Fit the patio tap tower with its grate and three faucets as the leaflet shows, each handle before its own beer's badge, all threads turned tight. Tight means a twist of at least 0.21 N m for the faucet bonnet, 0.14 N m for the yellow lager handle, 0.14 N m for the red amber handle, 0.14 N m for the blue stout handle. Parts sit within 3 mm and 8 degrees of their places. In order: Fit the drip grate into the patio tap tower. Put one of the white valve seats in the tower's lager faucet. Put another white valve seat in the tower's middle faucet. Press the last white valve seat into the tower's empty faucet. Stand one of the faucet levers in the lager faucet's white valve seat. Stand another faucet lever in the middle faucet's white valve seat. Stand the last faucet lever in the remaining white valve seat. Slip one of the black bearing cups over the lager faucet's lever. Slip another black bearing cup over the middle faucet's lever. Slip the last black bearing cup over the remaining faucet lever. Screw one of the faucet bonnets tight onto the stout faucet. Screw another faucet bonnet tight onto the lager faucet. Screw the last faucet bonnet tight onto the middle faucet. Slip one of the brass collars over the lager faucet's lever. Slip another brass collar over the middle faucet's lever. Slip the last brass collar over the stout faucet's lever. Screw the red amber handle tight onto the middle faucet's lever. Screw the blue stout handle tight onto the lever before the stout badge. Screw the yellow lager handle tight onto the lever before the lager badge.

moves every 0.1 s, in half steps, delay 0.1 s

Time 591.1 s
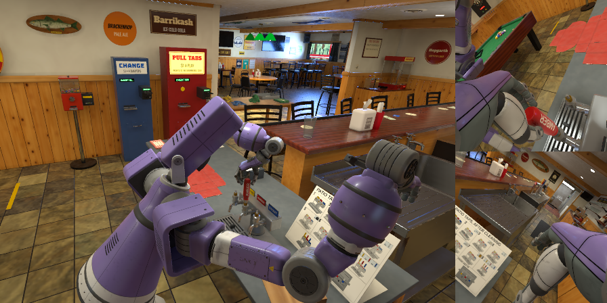C522 R608585392515597516579478557096t515488623i521606624m504606625r488607622e549608358 L531639515500600501598500482033t515479624i524431625m506430625r490458560e488581530

L502500499499396498500i500499500r500501505e486506518
L500500500500378500500r500501504e474520539
L501498497500374500500
L501500497500376500500e436536570
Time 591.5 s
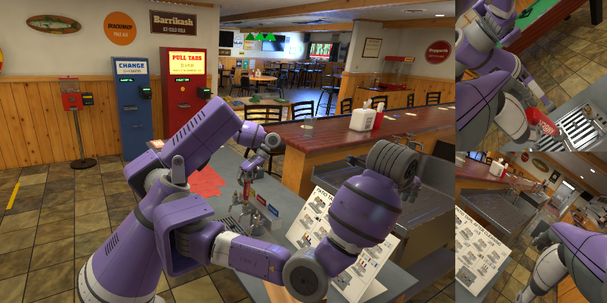C522 R608585392515597516579478557096t515488623i521606624m504606625r488607622e549608358 L531639515500600502587499549034t515478624i524430625m506430625r490459565e485583533

L502502499497374499500e422544577
L501500502497374499500t500499500e410548576
L501498502499374498500
L502498499499376498500
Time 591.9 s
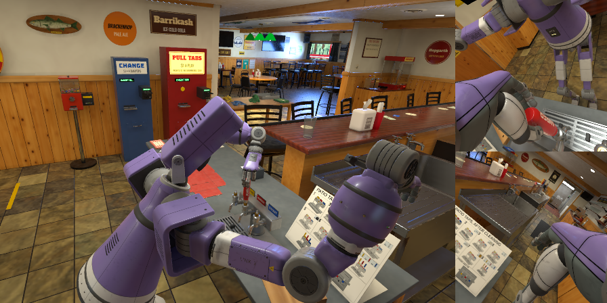C522 R608585392515597516579478557096t515488623i521606624m504606625r488607622e549608358 L531639515499600502516498599034t515478624i524430625m506430625r490459565e471590547

L502498499499378498500
L503500501499380498500
L501498502498382496500
L500498500498396496500
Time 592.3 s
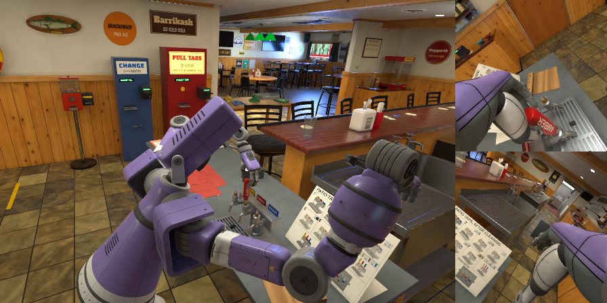C522 R608585392515597516579478557096t515488623i521606624m504606625r488607622e549608358 L532639515498600501436498577034t515478624i524430625m506430625r490459566e451590554

L500498500498410496500
L500500500499414498500e478476491
L500500500500414500500e497498499
L500500500502410499500e517510503
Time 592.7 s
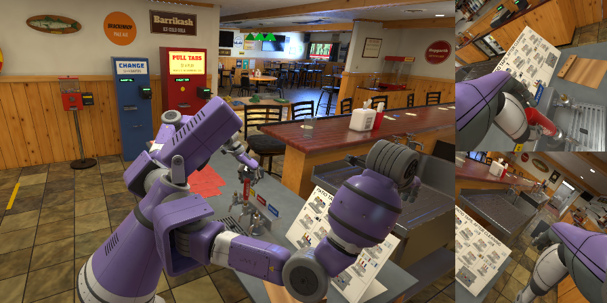C522 R608585392515597516579478557096t515488623i521606624m504606625r488607622e549608358 L532639515499600500405499531033t515478624i524430625m506430625r490459565e442584553

L501500502502404499500e541516503
L501500502502392499500e570520498
L501498502500384500500
L500500500500378500500
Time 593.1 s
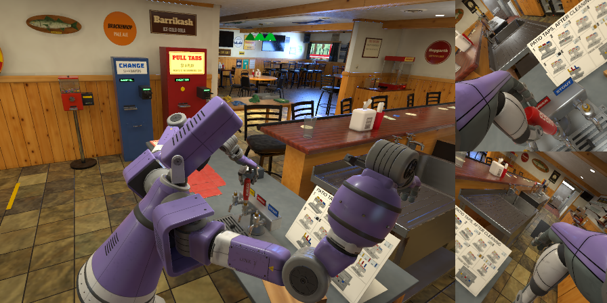C522 R608585392515597516579478557096t515488623i521606624m504606625r488607622e549608358 L532639516499600499411499455033t515478624i524430625m506430625r490459566e449587554

L500498500502374499500
L497502499503376501500e600460435
L497502499501376502500
L496500500501376502500e577470430
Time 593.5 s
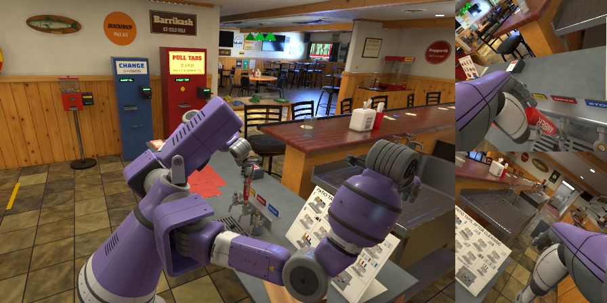C522 R608585392515597516579478557096t515488623i521606624m504606625r488607622e549608358 L532639516502600499477499403033t515478624i524430625m506430625r490459566e468580544

L495502498502376504500e565466427
L496498497501376502500e553468430
L498498496501384502500e541474438
L499500498501402502500e528472442
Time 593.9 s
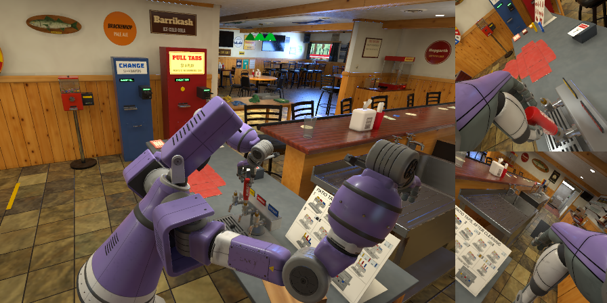C522 R608585392515597516579478557096t515488623i521606624m504606625r488607622e549608358 L531639516501600500561499420033t515478624i524430625m506430625r490459566e482574530

L499500498500430500500e517462439
L500498500499462498500
L500498500e500488482
hold
